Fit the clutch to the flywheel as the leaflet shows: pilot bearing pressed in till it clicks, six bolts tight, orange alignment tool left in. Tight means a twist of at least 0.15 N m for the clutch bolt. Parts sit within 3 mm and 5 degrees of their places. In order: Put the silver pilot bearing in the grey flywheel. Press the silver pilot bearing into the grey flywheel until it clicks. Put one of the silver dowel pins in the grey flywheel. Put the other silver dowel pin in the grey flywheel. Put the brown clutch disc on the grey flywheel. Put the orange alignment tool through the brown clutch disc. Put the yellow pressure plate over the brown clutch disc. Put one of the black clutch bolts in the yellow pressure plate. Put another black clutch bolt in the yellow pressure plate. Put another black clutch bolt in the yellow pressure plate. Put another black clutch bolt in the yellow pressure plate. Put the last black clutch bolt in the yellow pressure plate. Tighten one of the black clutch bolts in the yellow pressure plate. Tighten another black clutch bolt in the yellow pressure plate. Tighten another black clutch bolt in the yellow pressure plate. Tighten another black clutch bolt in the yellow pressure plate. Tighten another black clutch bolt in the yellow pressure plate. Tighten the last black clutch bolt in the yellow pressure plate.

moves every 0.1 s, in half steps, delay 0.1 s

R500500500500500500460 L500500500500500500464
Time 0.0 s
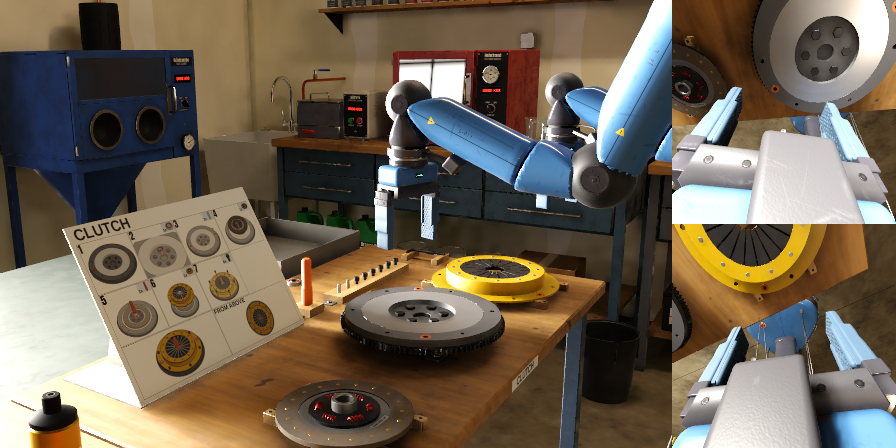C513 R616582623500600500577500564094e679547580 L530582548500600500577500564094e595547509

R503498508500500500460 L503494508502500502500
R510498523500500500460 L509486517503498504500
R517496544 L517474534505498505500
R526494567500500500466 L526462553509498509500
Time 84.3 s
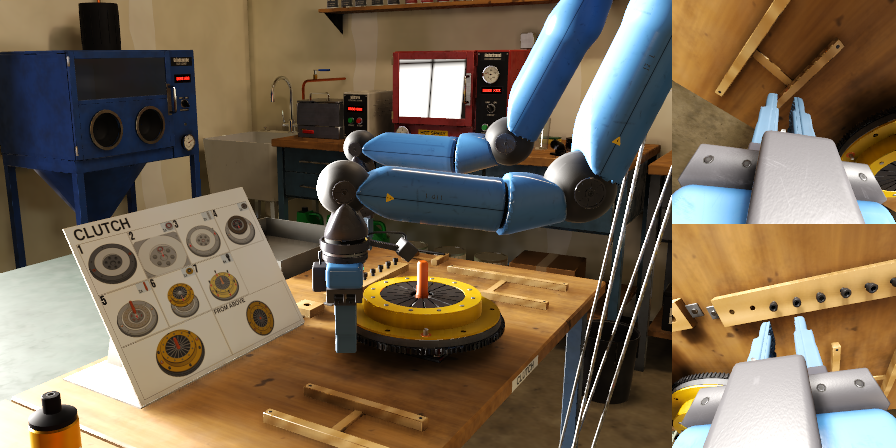C513 R512612643500600500556500583026e587547615 L503607493500600500504500600017e583549493

hold
hold
hold
hold
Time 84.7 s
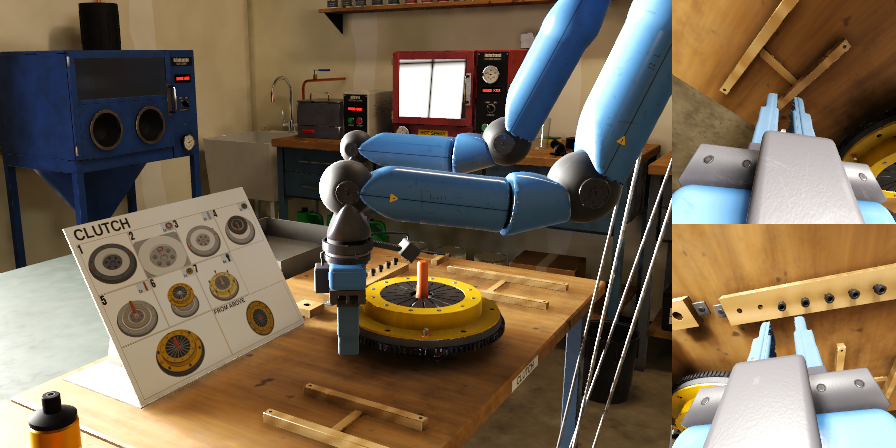C513 R511612642500600500555500584026e585547614 L503607492500600500503500600017e583549492

hold
R501510496
R503522493
R505536491500498500500
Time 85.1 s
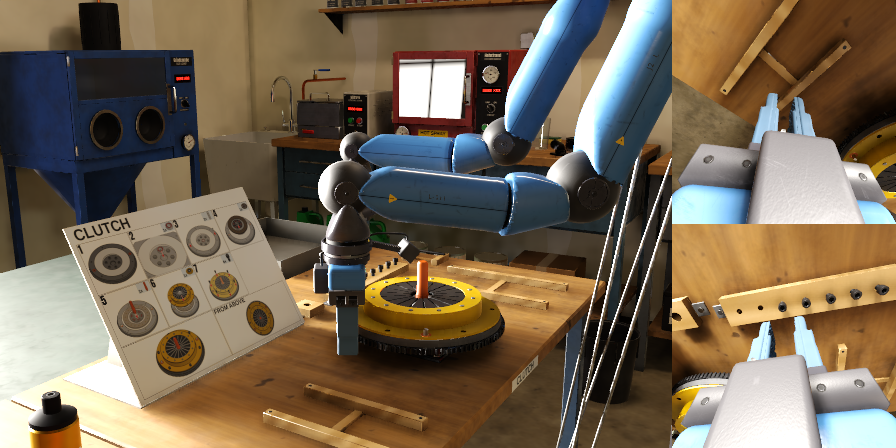C513 R511614642500600500555500584026e586547614 L503607492500600500503500600017e583549492

R504544489
R505540493
R502528498
R500514498
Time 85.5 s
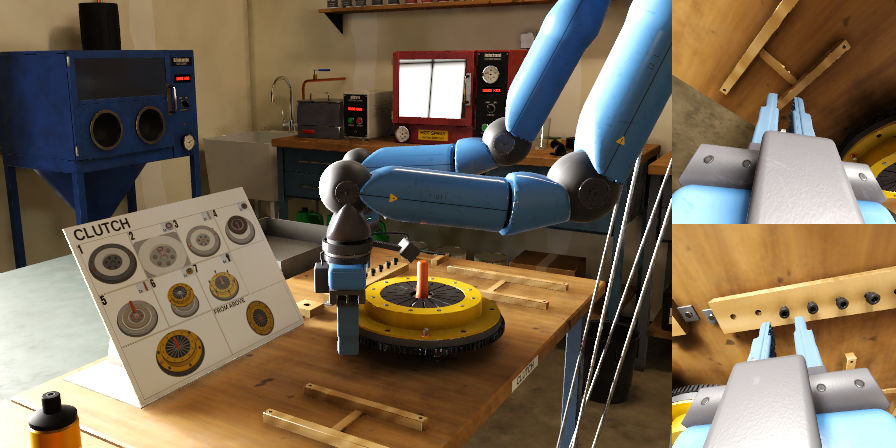C513 R512622640500600500554500584026e585547613 L503607492500600500503500600017e583549492

hold
hold
hold
hold
R501508504
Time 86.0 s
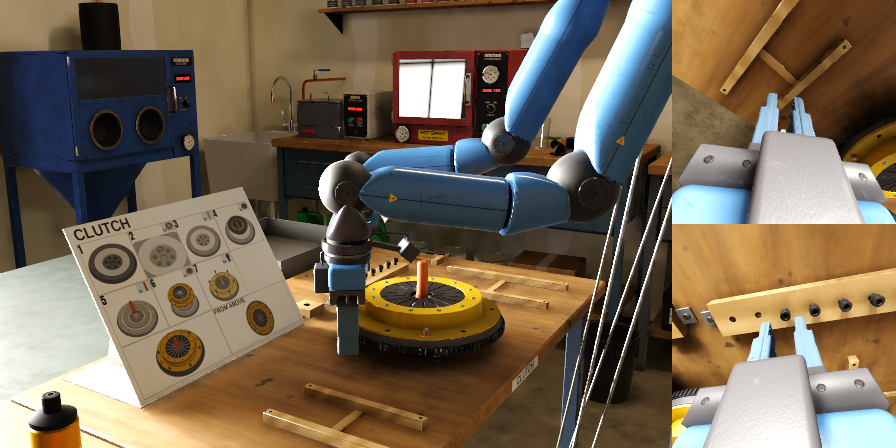C513 R512623640500600500554500584026e585547613 L503607492500600500503500600017e583549492

R501516506
R501520504
R500518502
hold
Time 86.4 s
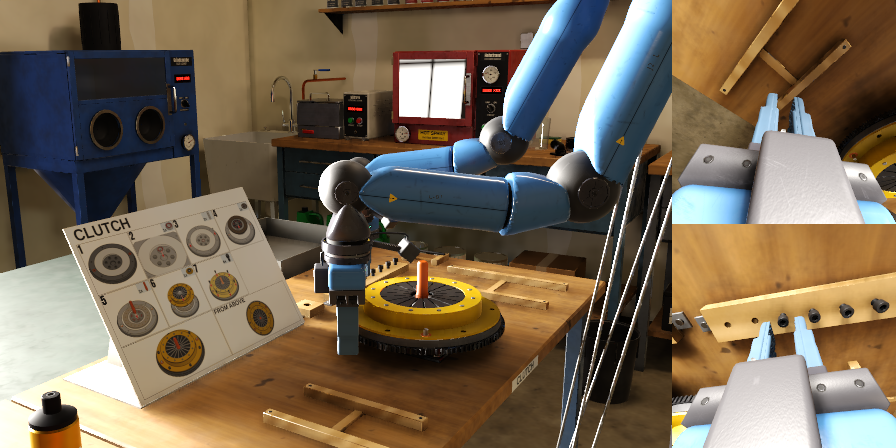C513 R512627641500600500554500584026e584547614 L503607492500600500503500600017e583549492

hold
hold
R502500500500500500474
hold
R500500500
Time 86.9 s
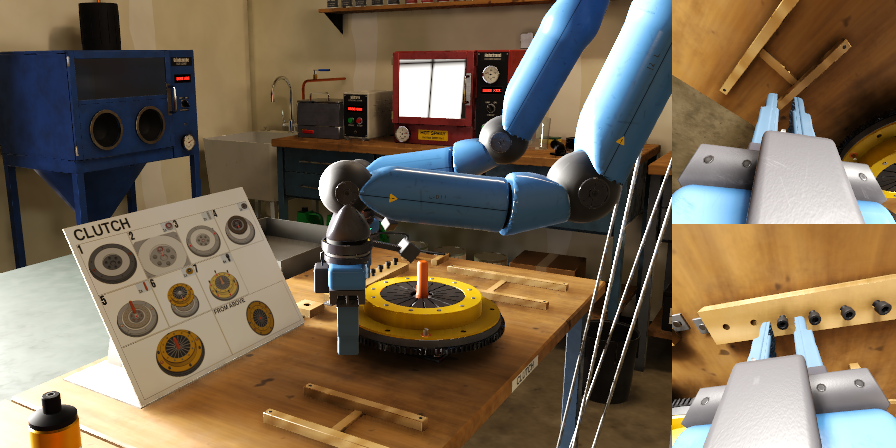C513 R512628641500600500554500584026e584547614 L503607492500600500503500600017e583549492

hold
hold
hold
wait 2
R500484500
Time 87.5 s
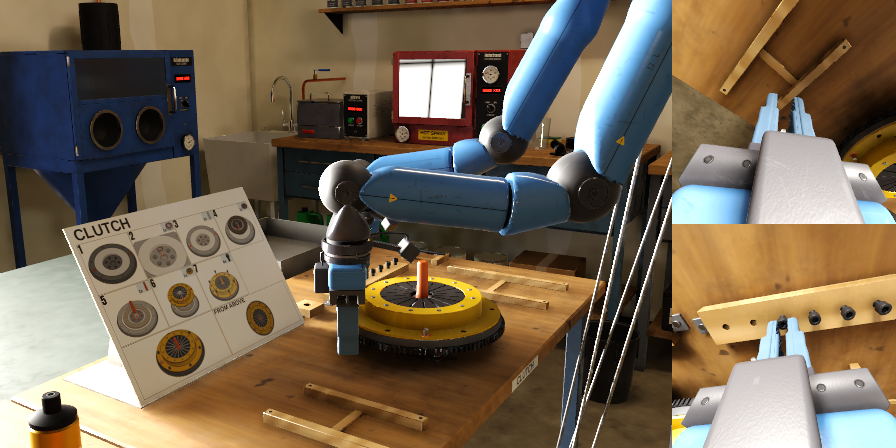C513 R512628641500600500554500584010e584547614 L503607492500600500503500600017e583549492

R502466498
R509448480
R520436457
R531428435
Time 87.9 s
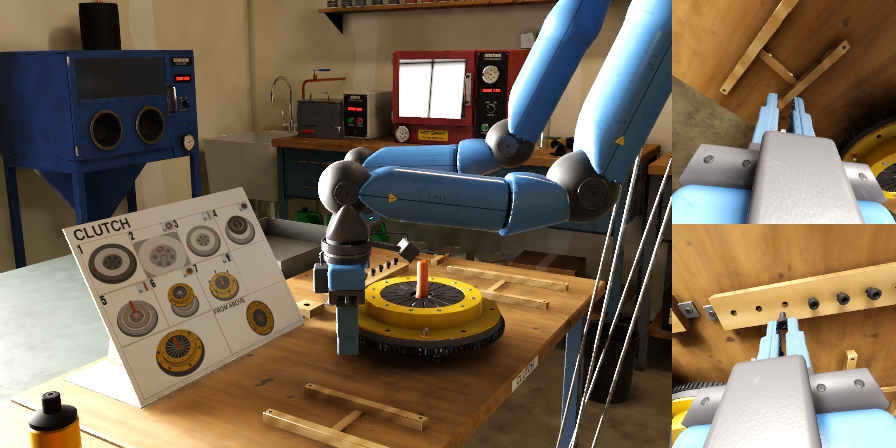C513 R513619638500600500554500584010e587548612 L503607492500600500503500600017e583549492

R542430419
R555448409
R565470405
R570486404
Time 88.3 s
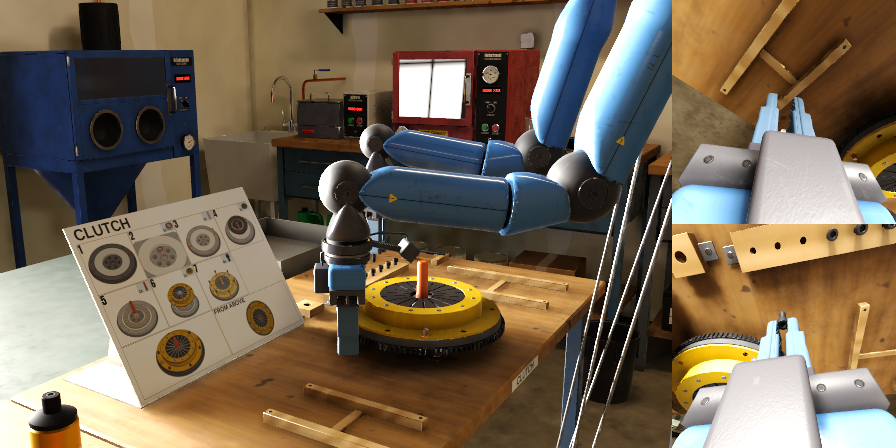C513 R523606620499600500554500584010e599553605 L503607492500600500503500600017e583549492

R572494404
R574496404
R576496403
R574496404
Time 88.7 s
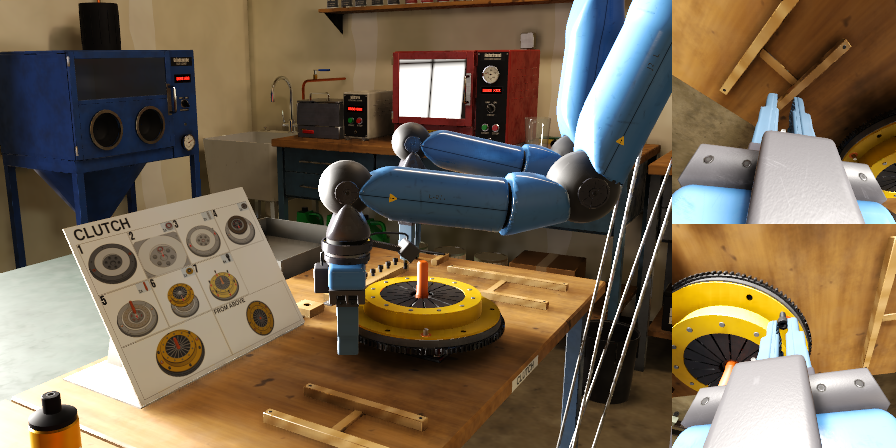C513 R538604599500600501554500584010e616555600 L503607492500600500503500600017e583549492

R572496402
R566498399
R554498393
R535498385
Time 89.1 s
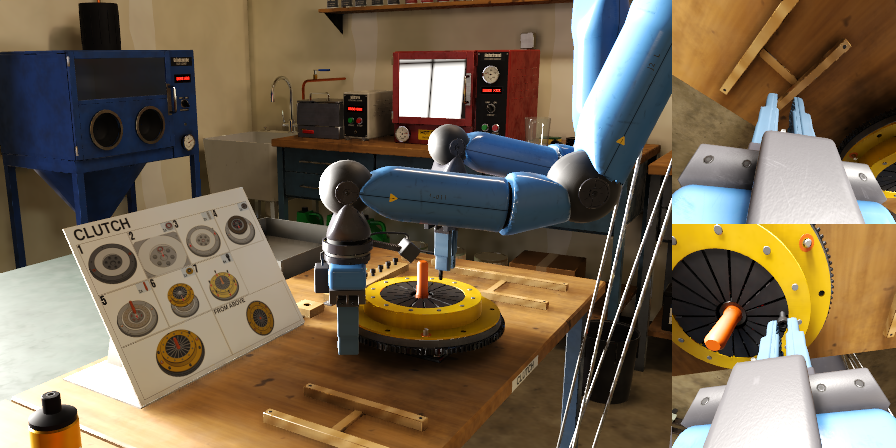C513 R552603576499600501554500584010e627555603 L503607492500600500503500600017e583549492

R518500382
R506500380
R500504381
R501516399
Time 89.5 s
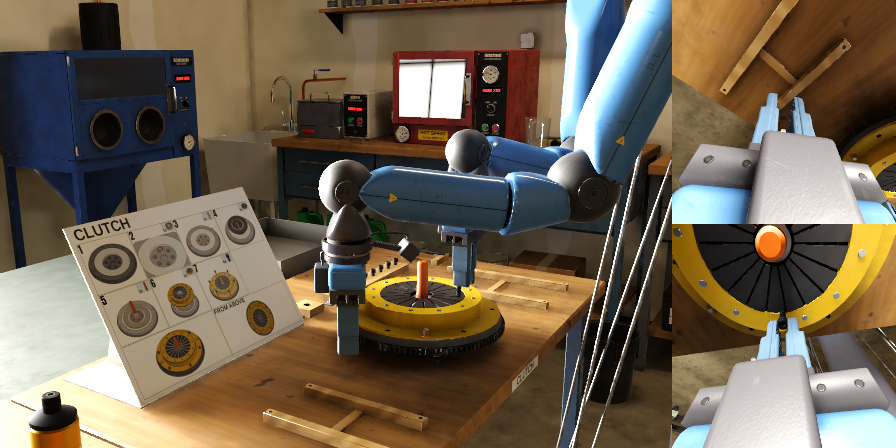C513 R555603551500600501554500584010e619555600 L503607492500600500503500600017e583549492

R501530425
R502536459
R502534488
R500522500
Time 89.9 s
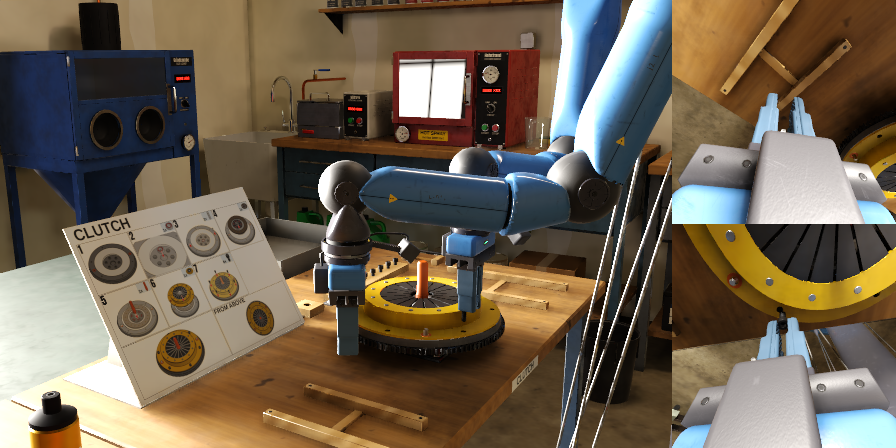C513 R555609538500600500554500584010e612554593 L503607492500600500503500600017e583549492

hold
hold
hold
hold
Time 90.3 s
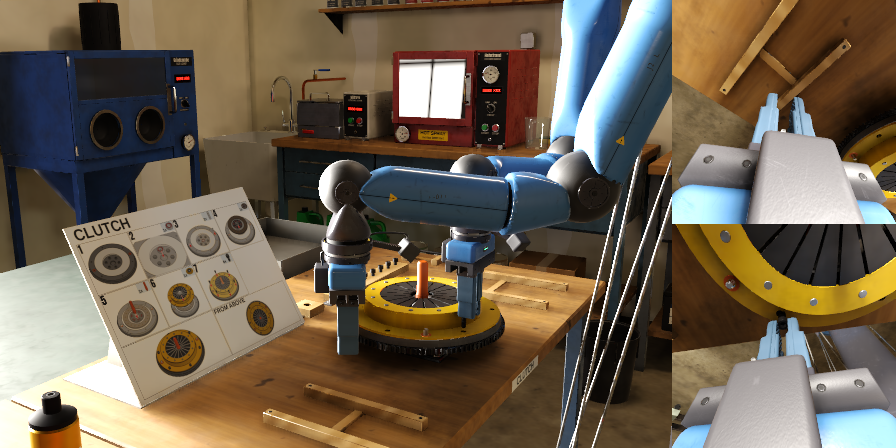C513 R555611538500600500554500584010e612554593 L503607492500600500503500600017e583549492

hold
R499504496
R497510492
R497514494
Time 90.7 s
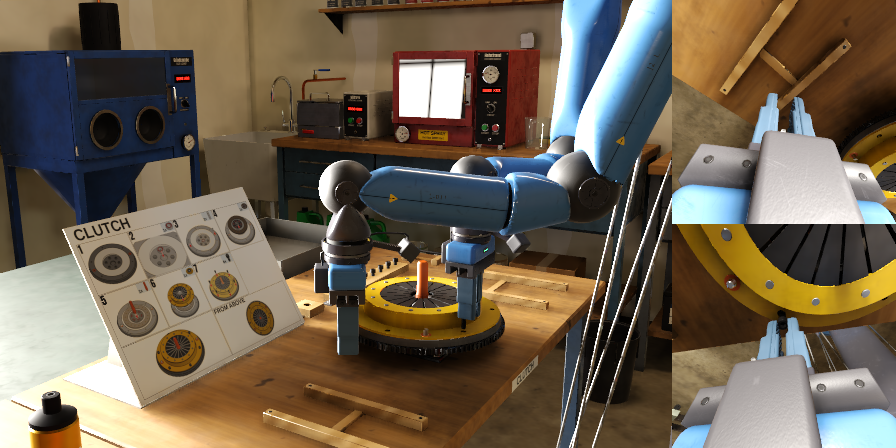C513 R554612537500600500554500584010e612554593 L503607492500600500503500600017e583549492

R500516498
R500518500
R500518500
R500510500
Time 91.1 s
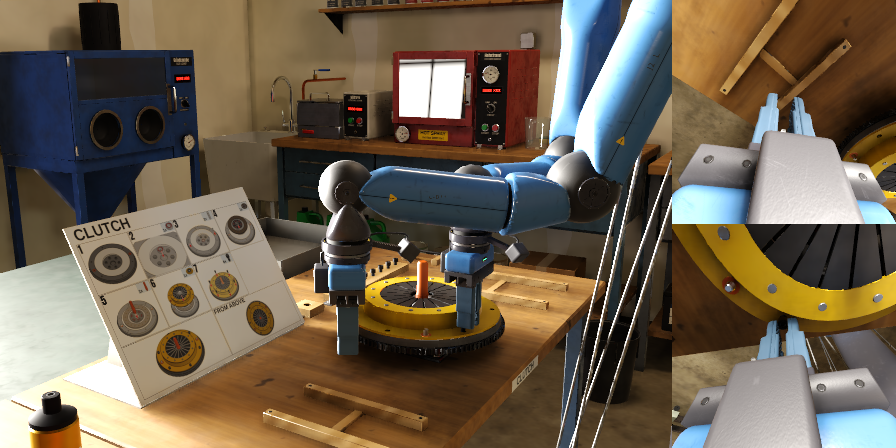C513 R554616537500600500554500584010e611554593 L503607492500600500503500600017e583549492

hold
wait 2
R500504498500500500510
R500504498500500500507
hold
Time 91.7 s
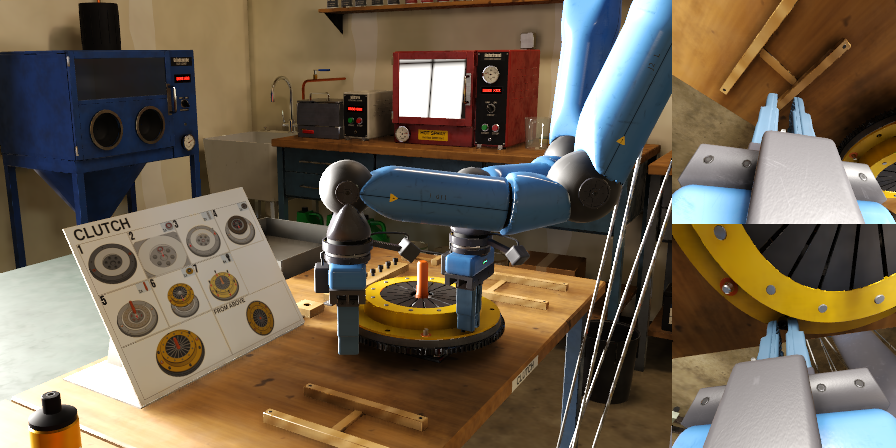C513 R554616537500600500554500584010e611554592 L503607492500600500503500600017e583549492

hold
hold
hold
R500490500
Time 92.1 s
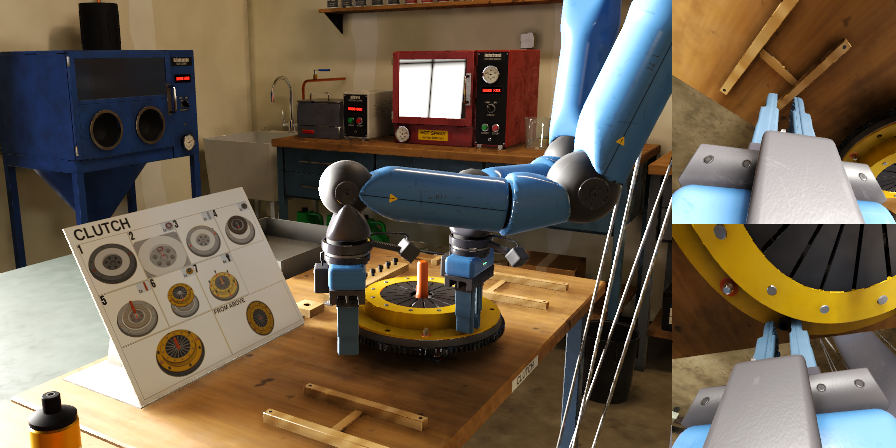C513 R554617536500600500554500584017e611554592 L503607492500600500503500600017e583549492

R500474502
R502454510
R502438524
R500446555
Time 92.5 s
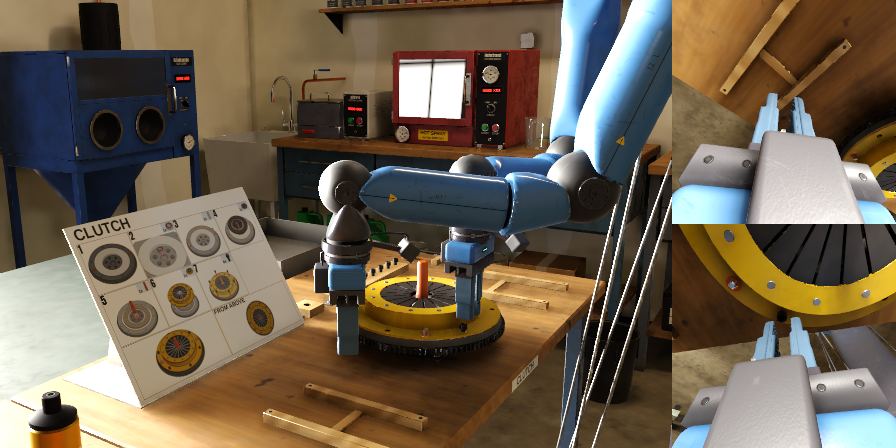C513 R554610538500600500554500584017e612554593 L503607492500600500503500600017e583549492

R500474593
R500494619
R499500626
R488502623500500500508
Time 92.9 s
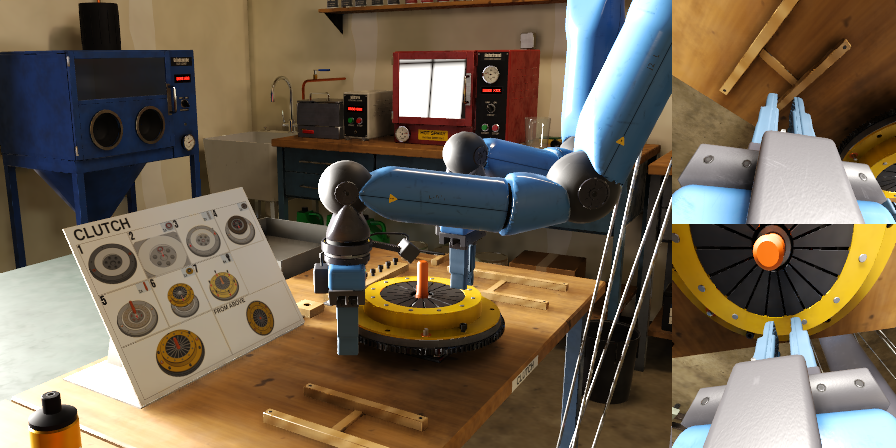C513 R554604559500600499554500584017e620555601 L503607492500600500503500600017e583549492

R472506620
R455508614
R440508608
R429508606
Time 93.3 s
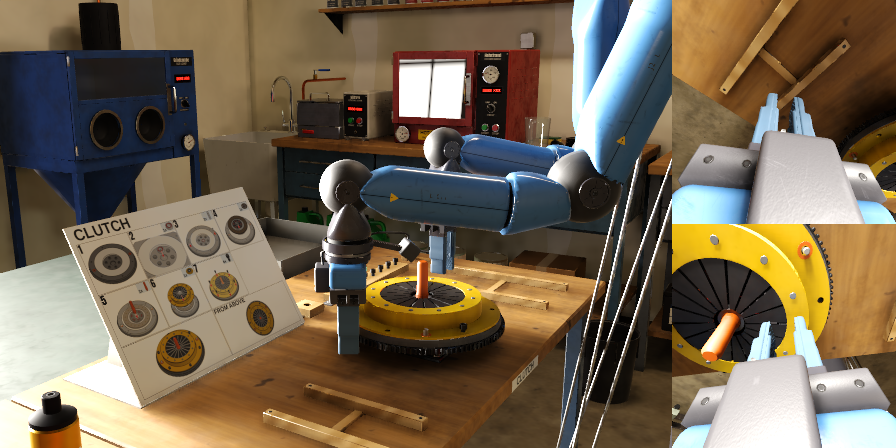C513 R548605584500600498554501584025e626555602 L503607492500600500503500600017e583549492

R427508604
R429508604
R429508606
R431512608
